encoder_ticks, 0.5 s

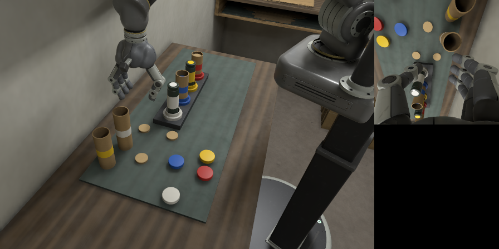R joints -54 39 -9 96 -6 52 1, 462 427 210, 2 1 -100, 90 43 2, 67, tips 0 -46 175, 30 44 178, 0 44 178, -30 44 178. Torso joints 912. Base. Camera -109 875 720, 47 -58 -67, -74 -67 5
1435,2493,1941,3139,1984,2639,2065,67,0,-46,175,30,44,178,0,44,178,-30,44,178,912,0,0,2048

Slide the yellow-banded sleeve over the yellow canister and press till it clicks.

1368,2638,1951,2879,1941,2784,2118,67,0,-46,175,30,44,178,0,44,178,-30,45,178,912,0,0,2048
